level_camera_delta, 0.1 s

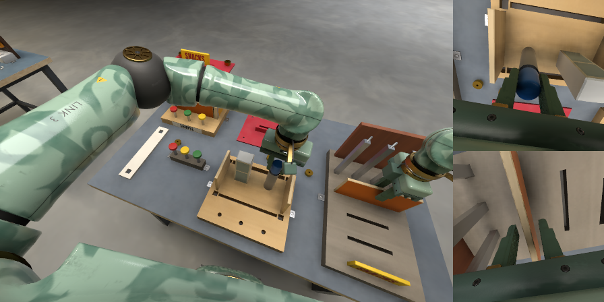R 457 484 212, 0 100 -1, -36 -1 -93, 30. L 144 432 262, 0 100 0, -90 0 44, 29. Base. Camera 584, 0 80 60, 100 0 0

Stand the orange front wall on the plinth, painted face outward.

R500506499 L499505499500500500471 B500500500
